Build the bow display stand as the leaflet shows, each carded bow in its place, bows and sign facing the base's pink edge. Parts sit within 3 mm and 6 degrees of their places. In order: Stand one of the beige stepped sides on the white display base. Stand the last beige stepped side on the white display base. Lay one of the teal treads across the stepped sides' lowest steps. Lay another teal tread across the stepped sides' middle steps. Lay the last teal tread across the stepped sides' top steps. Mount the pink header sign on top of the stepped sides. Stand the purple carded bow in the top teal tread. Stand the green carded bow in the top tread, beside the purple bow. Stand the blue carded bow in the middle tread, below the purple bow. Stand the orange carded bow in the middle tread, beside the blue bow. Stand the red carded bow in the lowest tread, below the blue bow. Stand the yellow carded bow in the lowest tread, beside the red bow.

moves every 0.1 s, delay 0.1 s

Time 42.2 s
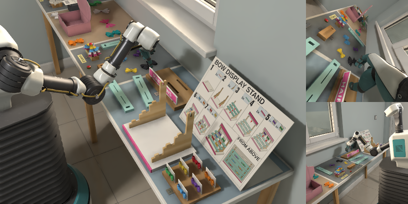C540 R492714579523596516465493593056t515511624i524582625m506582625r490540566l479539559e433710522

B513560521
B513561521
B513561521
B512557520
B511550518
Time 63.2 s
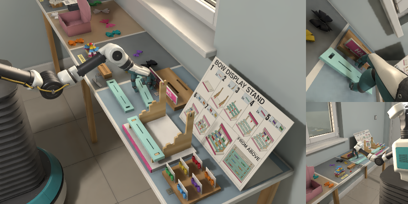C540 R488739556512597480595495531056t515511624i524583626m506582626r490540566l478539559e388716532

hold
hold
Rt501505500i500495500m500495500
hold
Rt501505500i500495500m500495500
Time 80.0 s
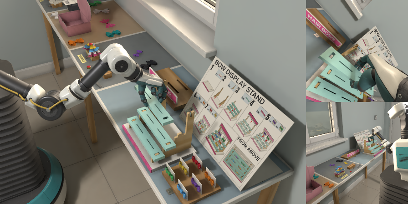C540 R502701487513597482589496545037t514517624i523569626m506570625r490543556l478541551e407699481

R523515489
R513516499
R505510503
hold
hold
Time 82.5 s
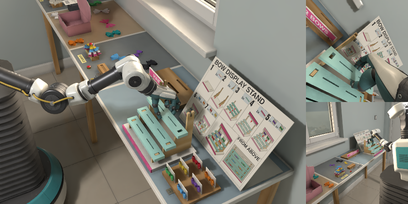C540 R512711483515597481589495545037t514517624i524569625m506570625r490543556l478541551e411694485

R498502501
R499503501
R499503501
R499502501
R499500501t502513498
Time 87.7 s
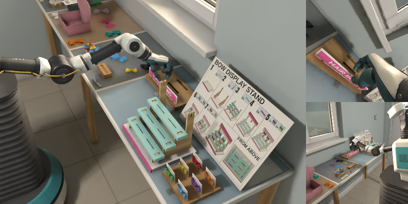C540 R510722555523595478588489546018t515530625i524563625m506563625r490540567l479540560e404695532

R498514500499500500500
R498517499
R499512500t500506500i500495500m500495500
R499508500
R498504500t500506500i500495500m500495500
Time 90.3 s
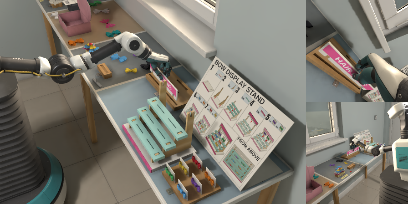C540 R510721555523595478588489546001t515539625i523555626m506555626r490542557l478542551e404695532

R498466498500501500500
R496458497
R496451496500501500500
R496450496
R496448497500501500500
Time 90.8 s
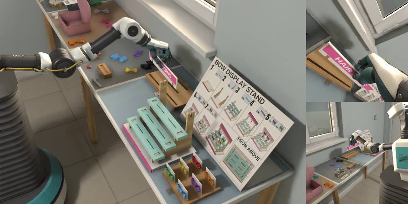C540 R509702554523595478589489545001t515539625i523555626m506555626r490542556l478542551e406688532

R496449497
R496451497499501500500
R496456497
R497466498500501500500
R498477499
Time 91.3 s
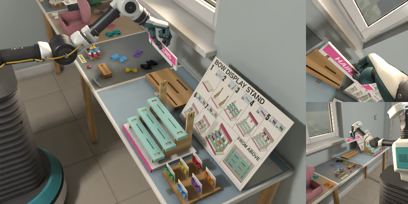C540 R508678552523595477589490544001t515539625i523555626m506555626r490542556l478542551e410673534

R498488499
R498494500
hold
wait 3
R498499501
R497499501
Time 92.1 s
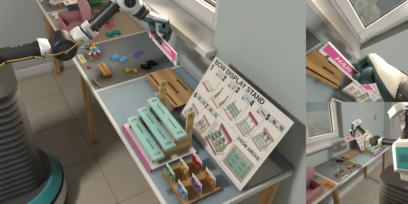C540 R508674551522595477589490543001t515539625i523555626m506555626r490542556l478542551e410669534

hold
hold
hold
B499498500
B498494502
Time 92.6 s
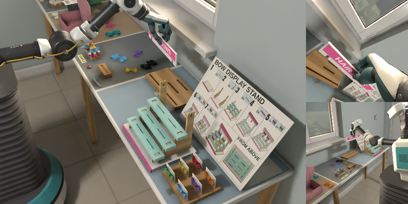C540 R508674552522595477589490544001t515539625i523555626m506555626r490542556l478542551e410669534

B496487504
B494479505
B491473506
B489467508
B488461510
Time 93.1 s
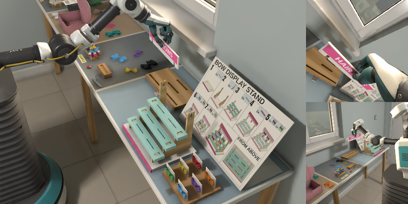C540 R510674545523595477589490545001t515539625i523555626m506555626r490542556l478542551e411669527

B487457511
B486454511
B485451512
B484449513
B484448513
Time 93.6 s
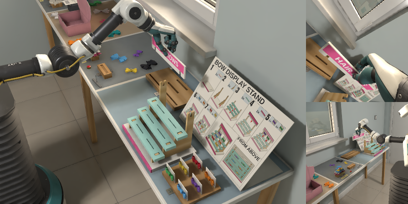C540 R514674528524595478587490549001t515539625i523555626m506555626r490542556l478542551e416669507

Rt501516494i499492497r500501500 B484448513
B484450512
B485452512
B486455511
B488459510
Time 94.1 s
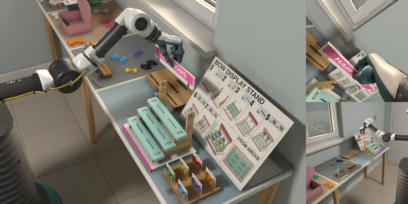C540 R519674510525595479584490553001t515539625i524555626m506555626r490543556l478542551e423669484

B489464509
R498498502 B490469508
B492476506
B494483504
B497490503
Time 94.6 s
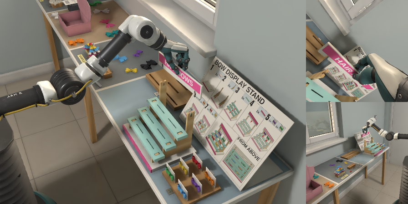C540 R523674499525595480583490555001t515539625i524555626m506555626r490543556l478542551e428669469

hold
hold
hold
hold
hold
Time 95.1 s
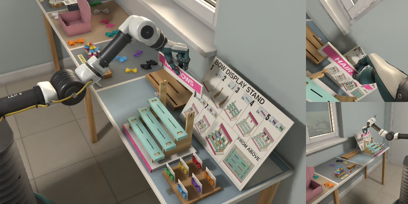C540 R523674499525595480582490556001t515539625i524555626m506555626r490543556l478542551e428669467

hold
hold
hold
R495497491500502500500
R492497481500504500500
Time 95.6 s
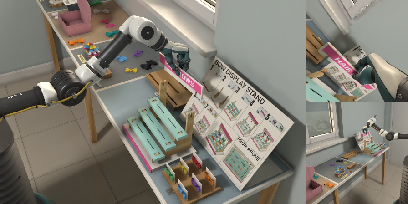C540 R523674498525595480583490555001t515539625i524555626m506555626r490543556l478542551e428669467

R491501473499506501500
R491505471499506501500
R494511480499505501500
R497514491
R499509499
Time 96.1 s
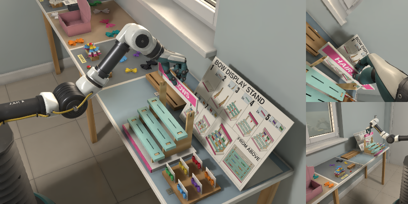C540 R520677486522595477587491548001t515539625i524555626m506555626r490543556l478542551e429679463

hold
R498498500
hold
hold
hold
hold
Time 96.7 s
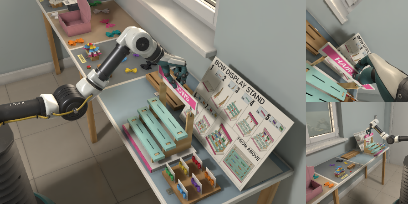C540 R520679486522595477587491548001t515539625i524555626m506555626r490543556l478542551e429681463

R498500501500501500500
R498503502
R498504502500501499500
R498503501
R498503500
R498504500
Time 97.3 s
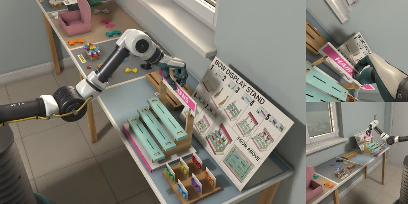C540 R520682486522595477588491546001t515539625i524555626m506555626r490543556l478542551e428683463

R498506500
R499509500
R499510500
R498510500
R498509500
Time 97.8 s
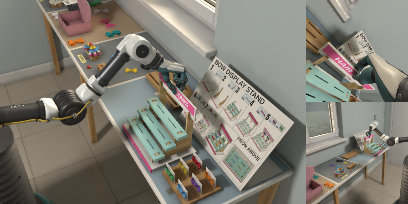C540 R520687486522595477588491547001t515539625i524555626m506555626r490543556l478542551e428686462

R498508501
R498506500
R498504500
hold
Rt502515494i498491496
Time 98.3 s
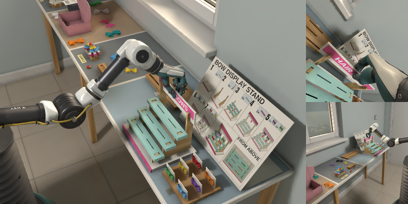C540 R520691487522595477588491546001t515539625i524555626m506555626r490543556l478542551e427689462

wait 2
Rt501512497i498493498m500494498
R498497500t500504499i499498499m500498499
Rt500499500i500501500m500501500
Rt500497500i500503500m500503500
Rt500495500i500505500m500505500
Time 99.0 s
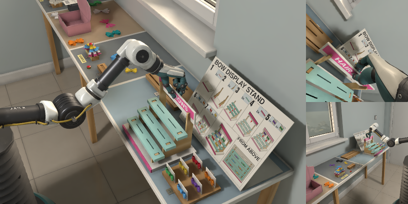C540 R520691486522595477588491546004t515537625i524557626m507557626r490543556l478542551e427689462

Rt500492499i500508499m500508499r500498503l500498504
Ri500505500m500505500r500497504l500499503
Rt500497500m500503500r500499505l501498506
R499496500r500499503l501499503
R498489500l500500503
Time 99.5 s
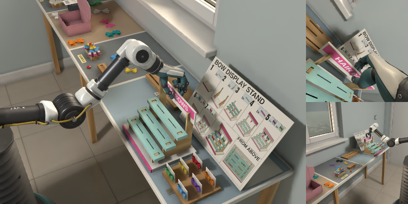C540 R520691486522595477588491546019t515530624i524564625m507564626r490541561l478540556e427689462

R497480499t500502500i500499500m500499500r500499505l500500503
R495472497t500507498i500497499m499496499r500500503
R494470492t500502500i500499500m500499500r500500503
R494478480t500505499i500498500m500498499
R495489468501500499500t501507498i499497499m500497498r500501498l501500498
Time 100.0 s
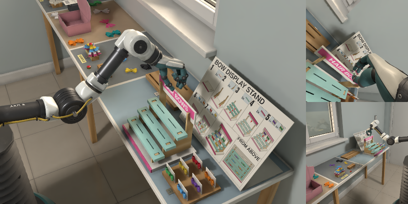C540 R519680484523595477588490547013t515534624i524562625m506562625r490540565l478539559e428684462

R496496457t500499500i500499500m500499500r500500501l500500501
R496498450501500498500r500500501
R496501447
R497505448501500498500
R502511450
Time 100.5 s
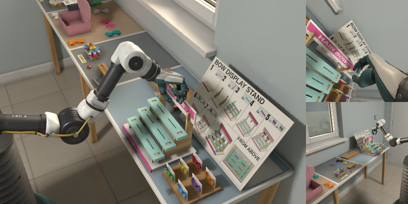C540 R518680460525594478588487546012t515534624i524561625m506561625r490540566l478539560e433692447

R506518452501500498500
R510525456
R513530460501500498500
R515533466501500498500
R516536468501500498500
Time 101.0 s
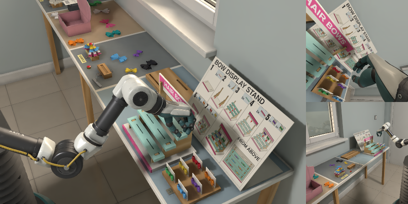C540 R524693436528594480587484546012t515534624i524561625m506561625r490540566l478539560e433701420

R517538469501500498500
R517537470
R515536474501500498500
R512534479
R507528487
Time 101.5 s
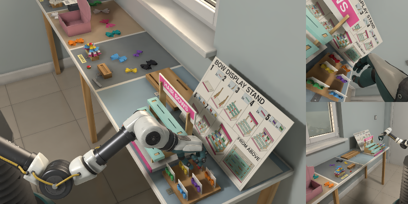C540 R533713421530594482587481546012t515534624i524561625m506561625r490540566l478539560e428705403

R503520495
R500510500
R499502501500501499500
hold
hold
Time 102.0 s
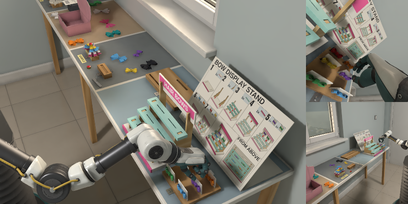C540 R535721419531593482587480545012t515534624i524561625m506561625r490540566l478539560e426708402

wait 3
R499497501
hold
R499497500
hold
hold
R499504501
R500510501500499500500
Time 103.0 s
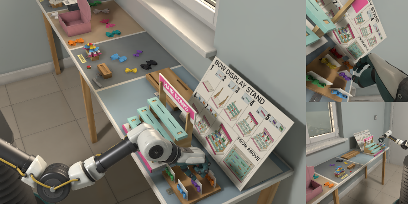C540 R535721419531593482587480545012t515534624i524561625m506561625r490540566l478539560e426708402

R500512501
R499508501t500504500i500495500m500495500
R499506501
R499503500t500504500i500495500m500495500
R499500500t500504500i500494500m500495500
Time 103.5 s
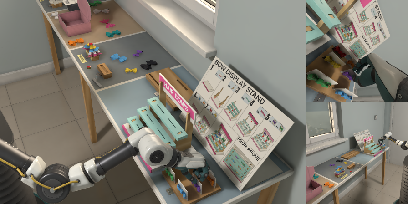C540 R536727419531593482587480546006t515536624i524557626m506557625r490540566l478539560e425709403

Ri500495500m500495500
Rt500504500i500496500m500496500
Rt500503499i499498499m500499499l501500499
Rt501508497i499497498m499498498r500500498l501500498
Rt501512495i498495497m499495496r500500497l501500497
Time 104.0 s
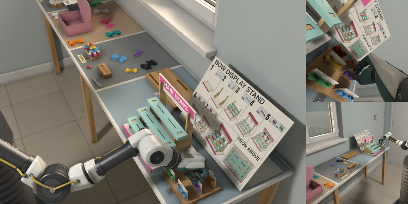C540 R536727419531593482586480546000t515538625i524552626m507553626r490540566l479539560e425709403

Rt501511496m499495497r500500497
Rr500500497l500500497
R498496500m500495498r500500497
R497489500r500500497l500500498
R497481500r500500497l501501498
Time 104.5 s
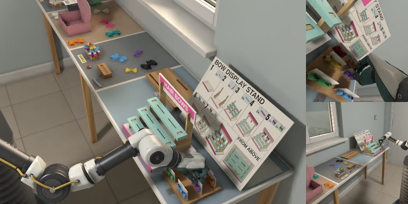C540 R536727419531593482587480546000t515540624i523552625m506553625r490540561l479540556e425709403

R497476499
R496477499r500501497l500501498
R497484500
hold
R499498500r499501499l500501498
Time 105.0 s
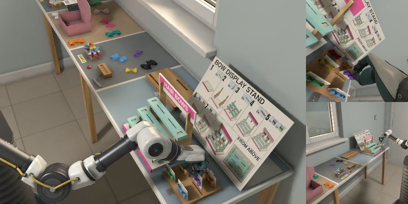C540 R535718419531593482586480546000t515540624i523552625m506553625r491541558l479541553e427707402

hold
hold
Rr500502499
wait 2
R498496500
R498488501
R498477502500500499500
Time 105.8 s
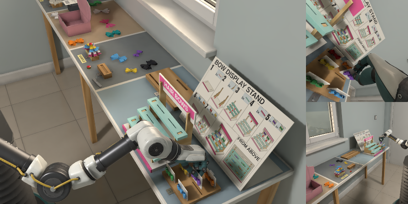C540 R535718419531593482587480546000t515540624i523552625m506553625r490543556l478542551e427706402

R496463505
R493454511500500498500
R487454522
R481461533499500498500
R477474542
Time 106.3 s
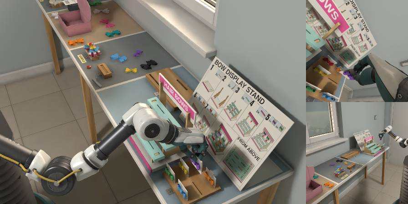C540 R533700424533593482586478546000t515540624i523552625m506553625r490543556l478542551e430702405

R475485546500501499500
R474493549500501499500
R473496550500500498500
R473498550
R473499549500500499500
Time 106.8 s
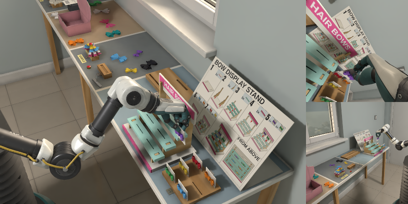C540 R520693448536591481586476545000t515540624i523552625m506553625r490543556l478542551e428708425

R473498550500500499500
R473498550
R473499549499500499500
R474499549499500498500
R478499544
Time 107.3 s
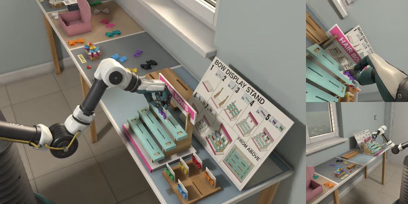C540 R506693473538591481585474546000t515540624i523552625m506553625r490543556l478542551e418712451

R484501536
R494506525
R503510515
R504507507i499496499m499494497
hold
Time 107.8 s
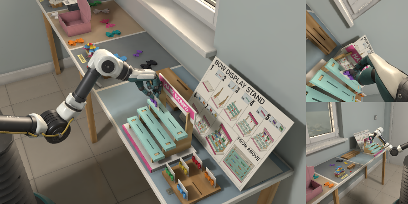C540 R500696490539590481585473546000t515540624i523552625m506553625r490543556l478542551e409712465

R498498501501500499500
hold
R499498500
hold
hold
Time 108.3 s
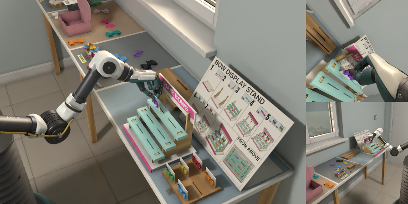C540 R501697491539590481585472545000t515540624i523553626m506553625r490543556l478542551e409712465

hold
R502499501499497499500
R505501502499495499500
R505503502
R503502502
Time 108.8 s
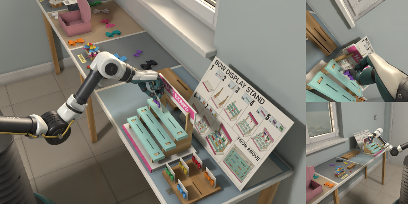C540 R503697491541590482582472549000t515540624i523553626m506553625r490543556l478542551e410712464

R501501502
R500500501
R500501501
R500502501
R500501501
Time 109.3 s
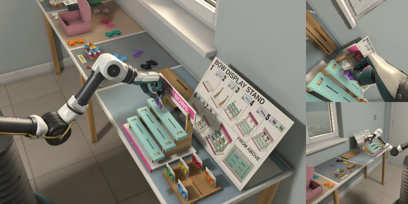C540 R504699492541590482582472549000t515540624i523553626m506553625r490543556l478542551e410713463

R501501501
R503500502
R504499503
R503498502
hold
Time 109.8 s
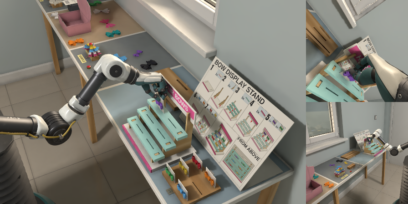C540 R506700493541590482582472549000t515540624i523553626m506553625r490543556l478542551e411712463

hold
hold
R497500499502499500500t500510496i499495498
R496501498503499501500t500507498i499496499m500496498
R497502497503500502500t500502499i500499499m500499499
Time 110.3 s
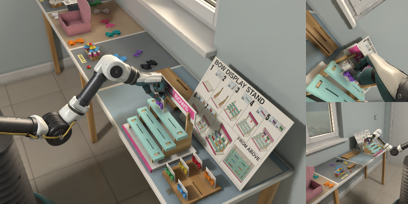C540 R506701493541590484582472550000t514540624i523552625m506553625r490543556l478542551e411712463

R498502498t500499500i500501500m500501500
R499501499502500501500t500497500i500504500m500503500
R498499500501500500500t500495500i500505500m500505500
Rt501493500i500507500m500506500r500498504l500498504
Rt501497500i500505500r500499503l500499503
